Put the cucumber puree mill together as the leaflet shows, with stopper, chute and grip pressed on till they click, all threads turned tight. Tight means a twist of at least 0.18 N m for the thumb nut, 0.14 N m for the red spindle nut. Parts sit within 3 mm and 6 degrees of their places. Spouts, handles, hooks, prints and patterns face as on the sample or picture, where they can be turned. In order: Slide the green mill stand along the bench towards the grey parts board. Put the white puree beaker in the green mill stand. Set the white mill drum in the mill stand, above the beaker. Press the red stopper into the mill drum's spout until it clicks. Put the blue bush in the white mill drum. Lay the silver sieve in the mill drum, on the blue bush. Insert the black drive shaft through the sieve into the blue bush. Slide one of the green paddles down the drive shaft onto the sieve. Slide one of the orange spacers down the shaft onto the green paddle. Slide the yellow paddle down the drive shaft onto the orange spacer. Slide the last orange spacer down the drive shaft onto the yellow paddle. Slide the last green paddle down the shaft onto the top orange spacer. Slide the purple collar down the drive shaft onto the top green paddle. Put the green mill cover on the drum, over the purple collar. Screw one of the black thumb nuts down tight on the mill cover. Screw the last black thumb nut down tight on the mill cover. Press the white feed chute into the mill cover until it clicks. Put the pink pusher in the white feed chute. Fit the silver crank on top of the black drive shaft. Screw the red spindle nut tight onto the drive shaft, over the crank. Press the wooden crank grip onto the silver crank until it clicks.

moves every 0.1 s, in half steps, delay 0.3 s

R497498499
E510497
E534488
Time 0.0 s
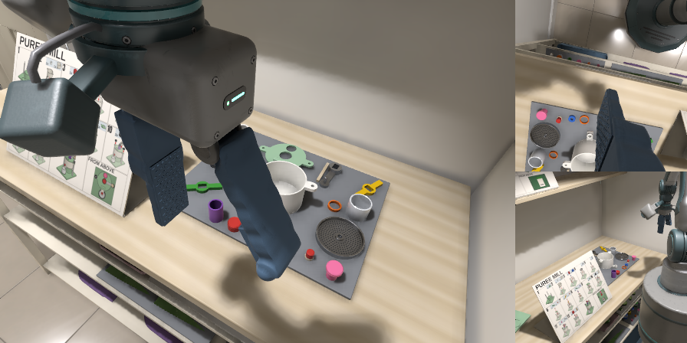C543 R483553296499600500416499554090e412424290

E563479
E582472
E580473
E556481
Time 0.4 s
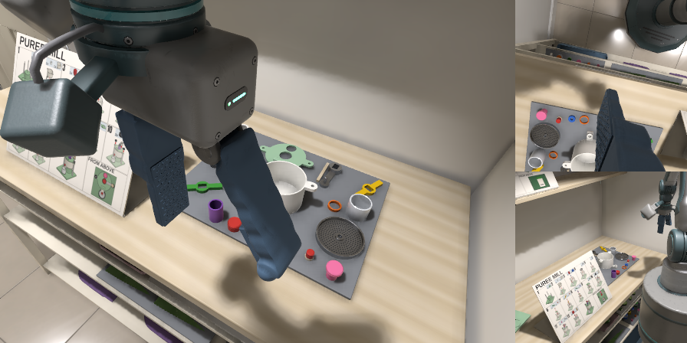C543 R483553296499600500416499554090e413424290

hold
hold
hold
hold
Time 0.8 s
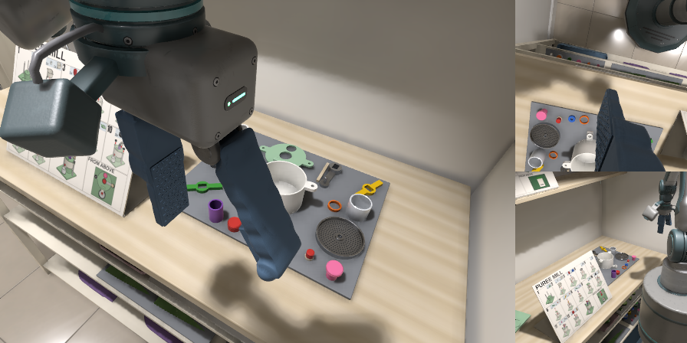C543 R483553296499600500416499554090e413424290

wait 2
E499501
E484506
E457514
E430523
E416528
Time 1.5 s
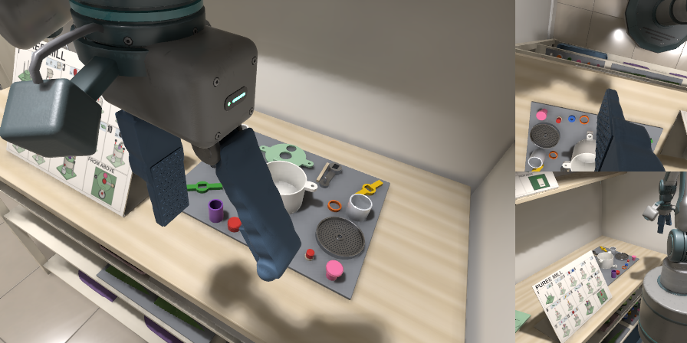C543 R483553296499600500416499554090e413424290

E426525
E452516
hold
hold
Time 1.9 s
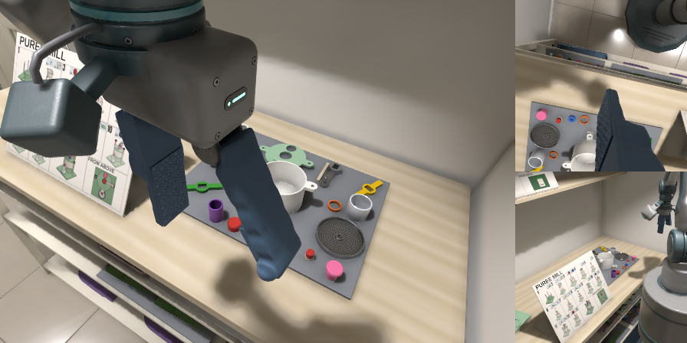C543 R483553296499600500416499554090e413424290

hold
hold
hold
hold
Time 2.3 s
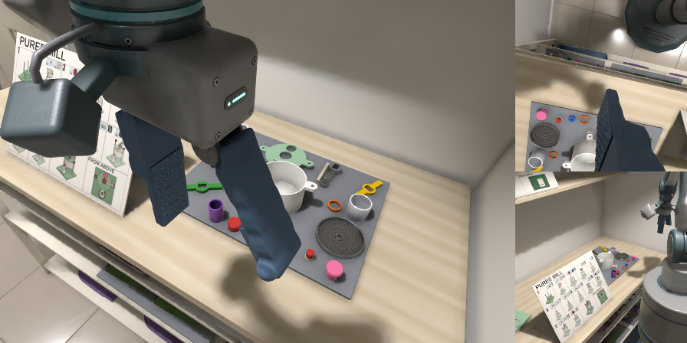C543 R483553296499600500416499554090e413424290

hold
R497496499
Re496506500
hold
R494496499e490514499
Re486518500
Re483522499
Re484522498
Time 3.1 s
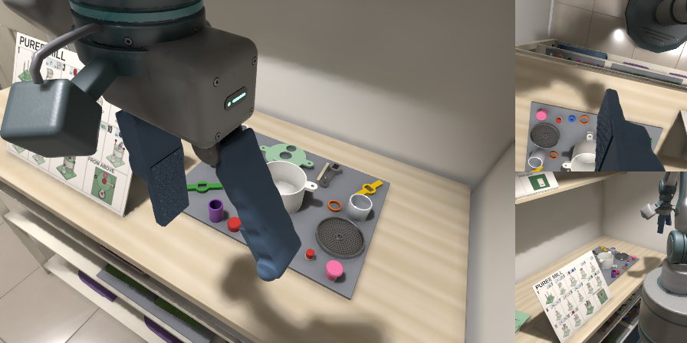C543 R483553296499600500416499554090e411425290

Re483526499
Re480528499
Re480532499
Re480534499
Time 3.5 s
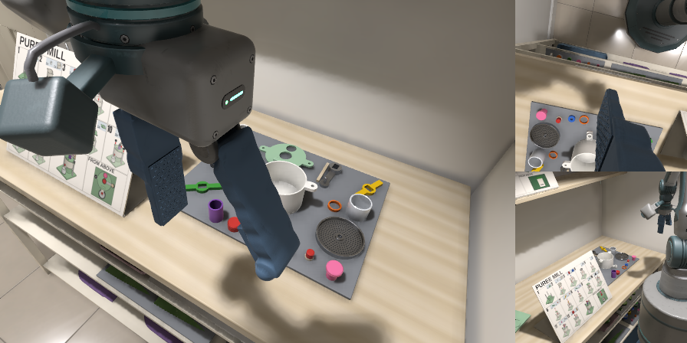C543 R483553296499600500416499554090e407430290

Re480536499
Re480536499
Re480536499
Re483536499
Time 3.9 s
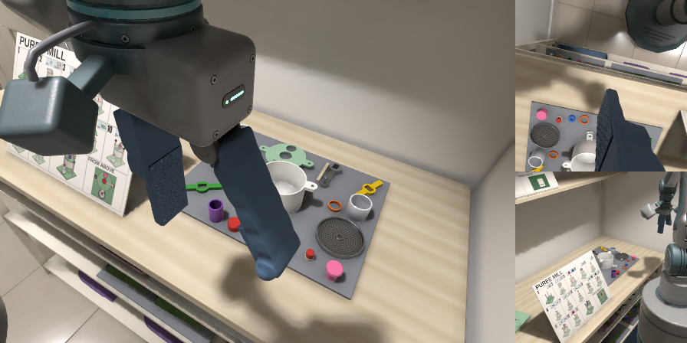C543 R483553296499600500416499554090e402437290

Re483536499
Re483536499
Re486538500
Re486538500
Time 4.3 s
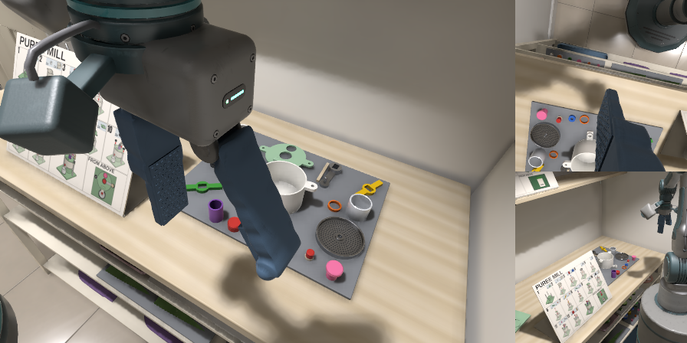C543 R483553296499600500416499554090e398445289

Re486538500
Re487538499
R494498499e490536499
Re490530499
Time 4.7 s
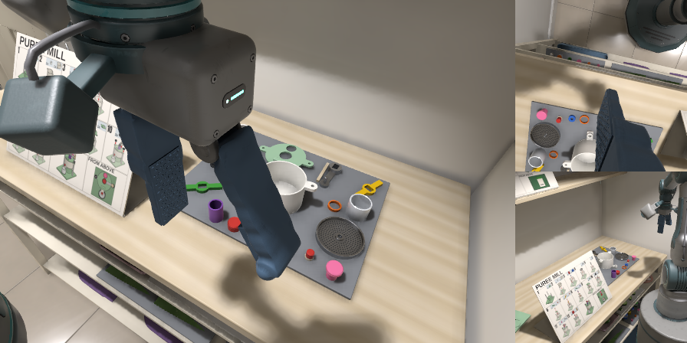C543 R483553296499600500416500554090e394453289

Re494526499
R497500499e497522499
Re500518500
hold
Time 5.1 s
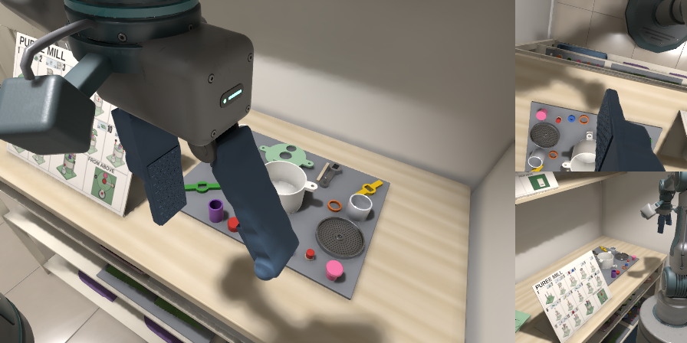C543 R483553295499600500416499554090e392459289

hold
hold
hold
R488500515502498499460
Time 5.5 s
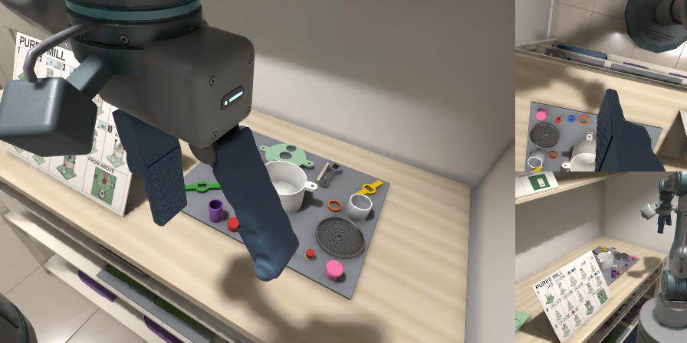C543 R483553296499600500416499554090e392462289

R480500532502496499460
R468500551503496498460
R460502565505494497460
R451502581507492496473
R446502593507490496500
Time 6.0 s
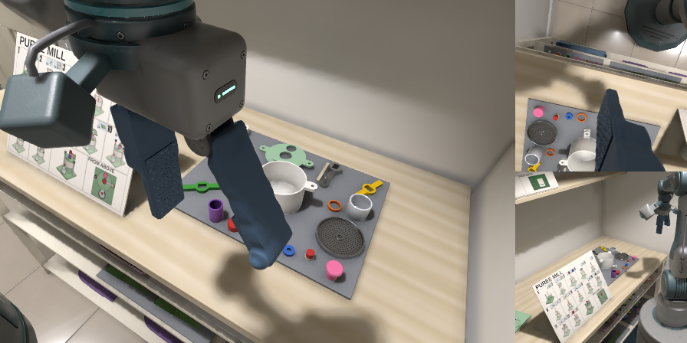C543 R480553300500600501415499552074e389461290

R444504599507490496500
R442504599508490498500
R443504599510490497500
R442504600510488497500
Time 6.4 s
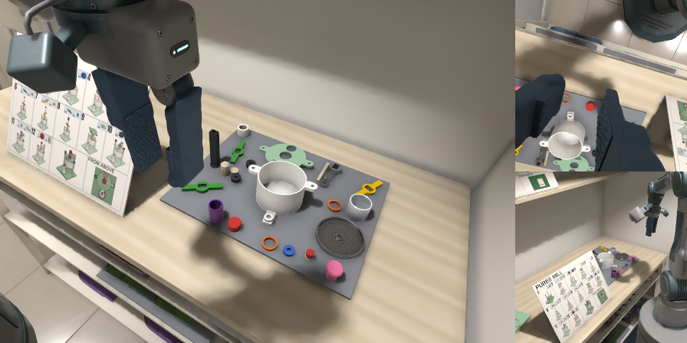C543 R470554318503600504412500547034e380460291

R441504601510488498500
R442502600510490498500
R444502599510490498500
R445504599510490498500
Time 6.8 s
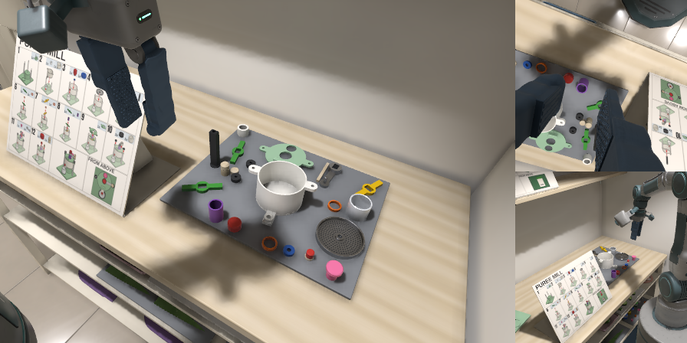C543 R459556339504599510408500540034e376459292

R444504600508490499500
R442504601508490499500
R443502601510488499500
R444502602510488499500
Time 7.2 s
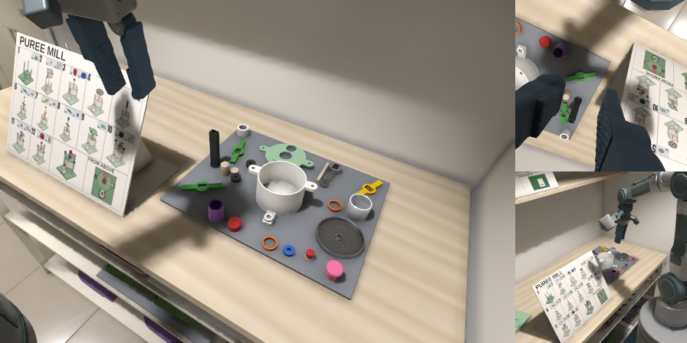C543 R447557361506599515406500533034e375459294

R443502600510490499500
R442504600510490499500
R443504601510490500500
R443504601510490500500
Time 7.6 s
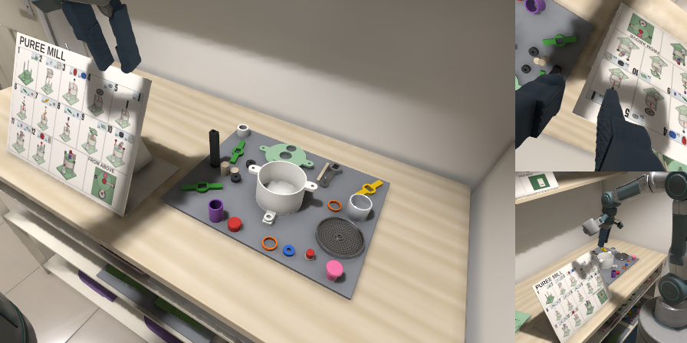C543 R435558382506598520403500526034e377460299

R444502602510490498500
R444502601510488498500
R444502599510488500500
R443502599510490501500
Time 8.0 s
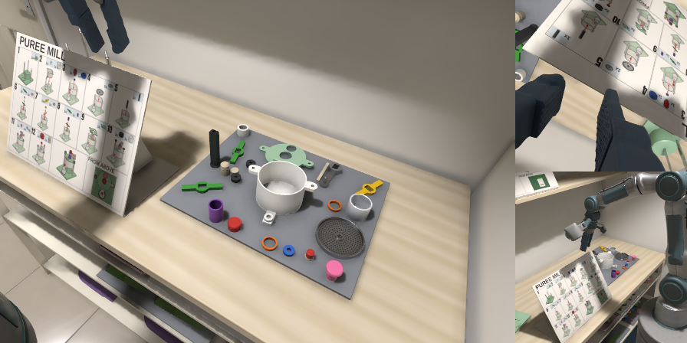C543 R423559404505596526402500519034e379462309

R444502600510490501500
R445502601510490501500
R445502602510490499500
R444502601510490499500
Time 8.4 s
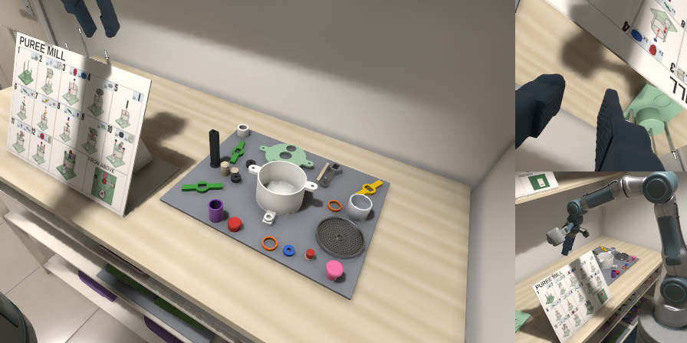C543 R411560425504595532401500511034e379465321

R444504599510488499500
R445506598510488502500
R447516599510490502500
R450526596510490500500
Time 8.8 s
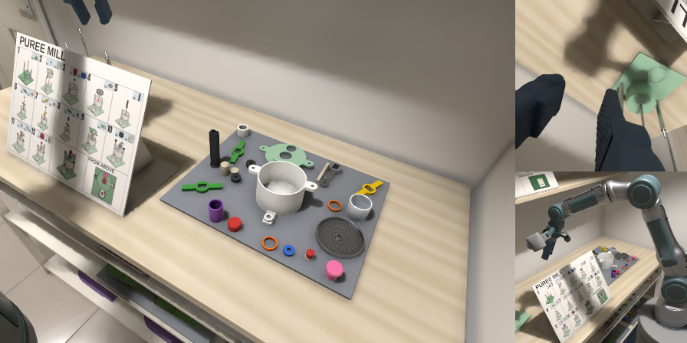C543 R399561446502593537400501504034e378471335

R453542587510490500500
R459554574510492500500
R468566558508494500500
R477572542506494500500
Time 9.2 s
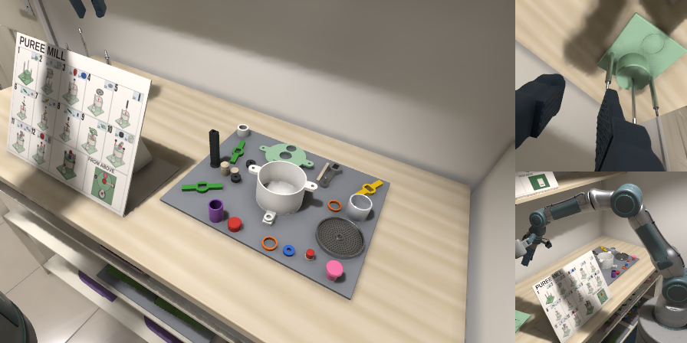C543 R387566467499591542400501496034e376481350

R483580529
R488584517504498500500
R495584508
R498578502
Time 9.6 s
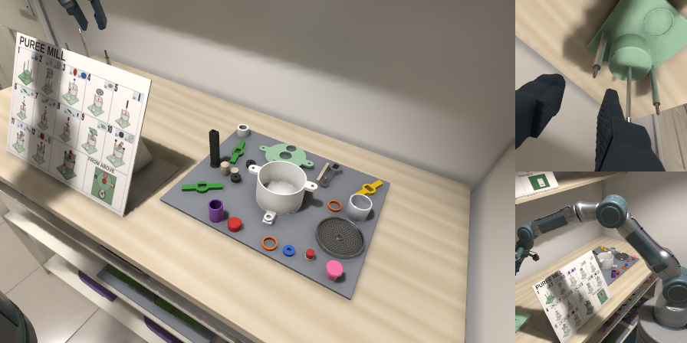C543 R380581479497589545400501491034e375490361

R500558498
R501536494
R501512494
R500502496
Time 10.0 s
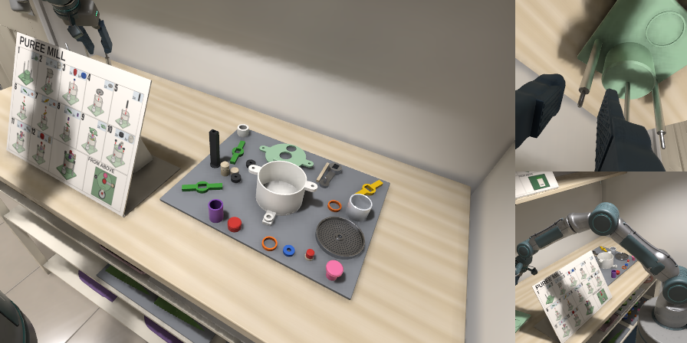C543 R379599481496589546400501491034e375497367

hold
hold
hold
hold
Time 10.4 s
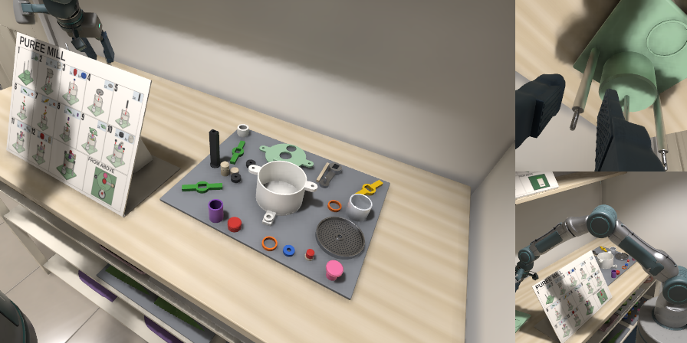C543 R379602481496588547400501491034e375497367

R502494496
R503494494
R503494494
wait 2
R500504504
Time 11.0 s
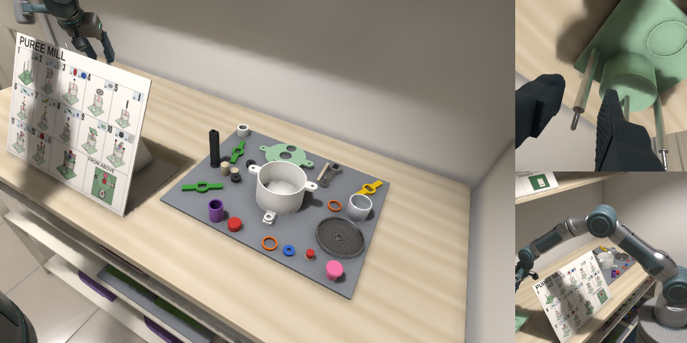C543 R379602480496588547400500491034e375497367

R499514514
R499524524
R501526530
R503524532
R503518530
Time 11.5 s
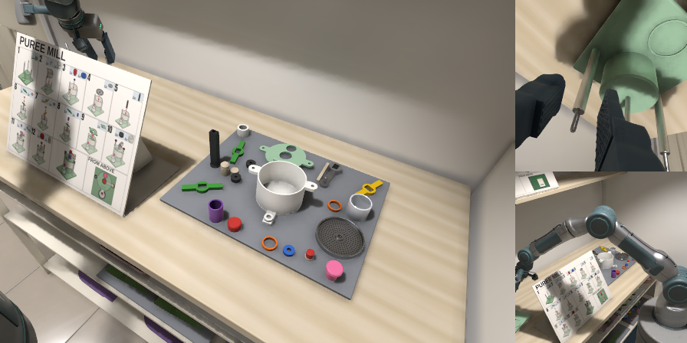C543 R379604483496588546400501491034e375501370

R508510523
R513502513
hold
hold
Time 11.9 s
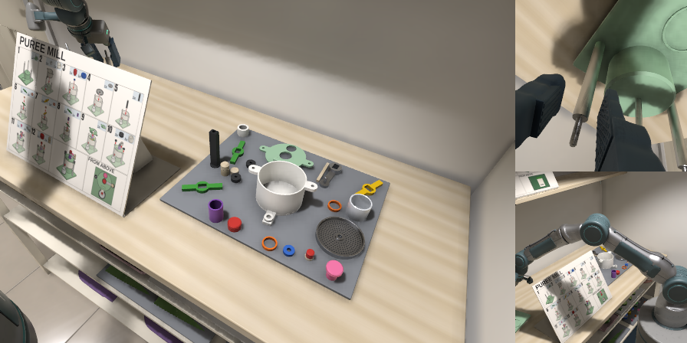C543 R379610490496589546400500491034e375509375

hold
R500496498500500500466
hold
hold
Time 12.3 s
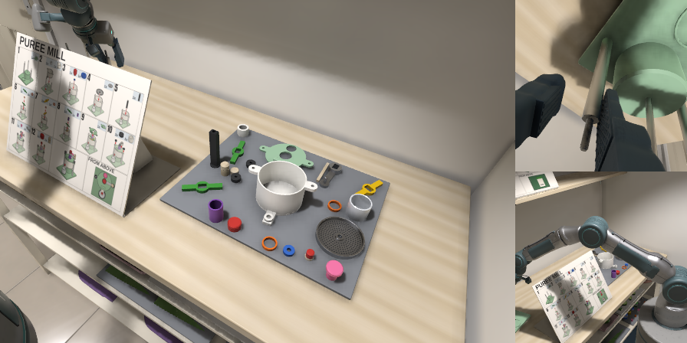C543 R381610491496588547400500491034e376510375

hold
hold
hold
R511498489
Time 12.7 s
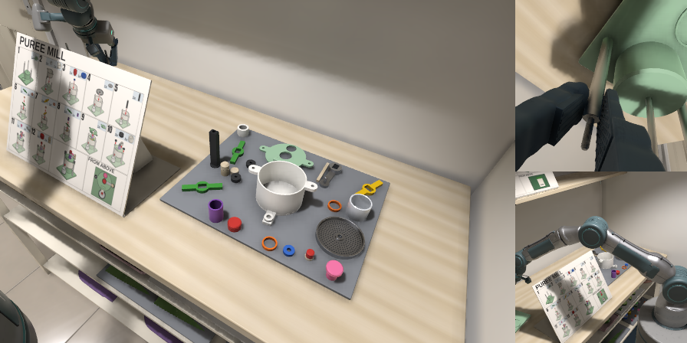C543 R381610491496589546400500491013e376510375

R524498482
R543498470500502500500
R562498458
R574498451500502498500
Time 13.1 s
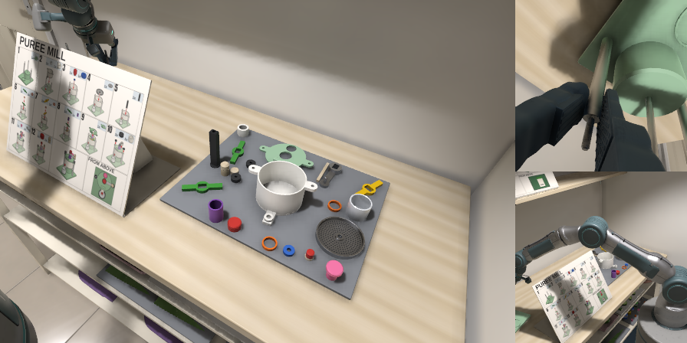C543 R381610491495588547400500491013e377509375

R574496451498504498500
R569494454498504498500
R573494454
R576494454498502494500
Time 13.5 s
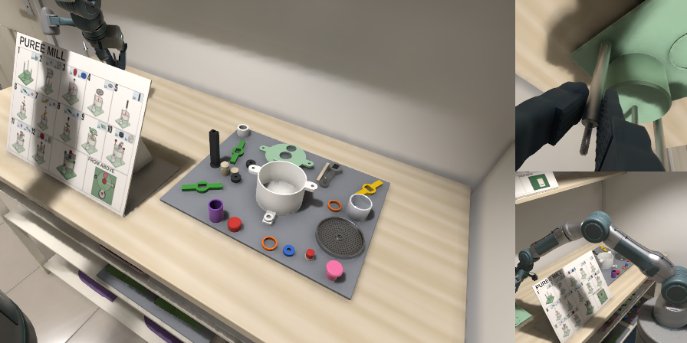C543 R392611485495587548400498493014e382504371

R580494453500504492500
R577492455498506492500
R576492456
R574490456500504494500
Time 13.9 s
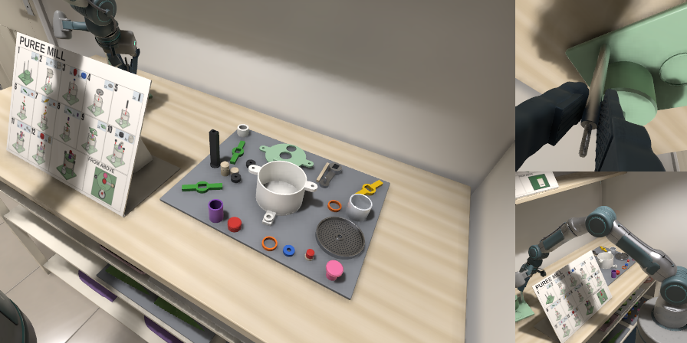C543 R403611477495588548400497494013e388501368

R573488455502504496500
R573486455502506496500
R573486458
R573484460502508498500
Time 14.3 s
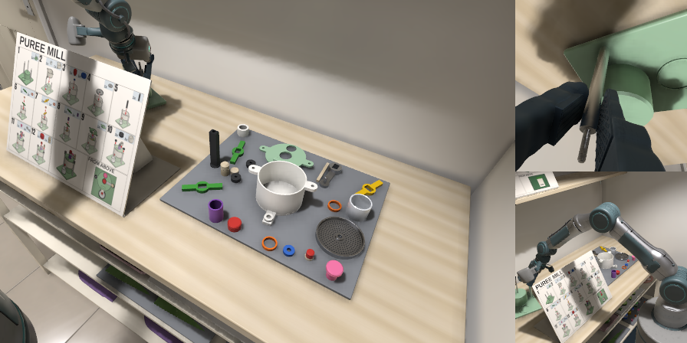C543 R415612470497589546400499495014e394499364

R569484462
R569482461502506498500
R570482461502506498500
R569482459502506498500
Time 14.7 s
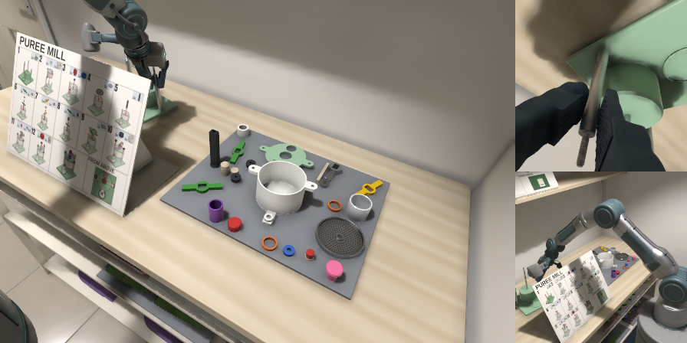C543 R427612462498589546400499497013e399497360

R572482461
R570482461502506498500
R570480462504506498500
R570480459504508498500
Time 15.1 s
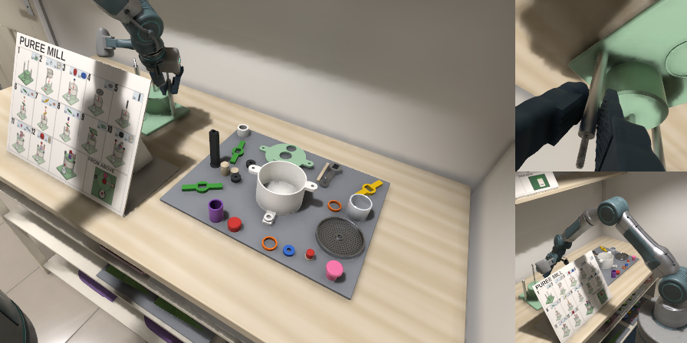C543 R439612455499589546400500499013e405496357

R570480461
R569480461
R568482463504504496500
R559490472502506496500
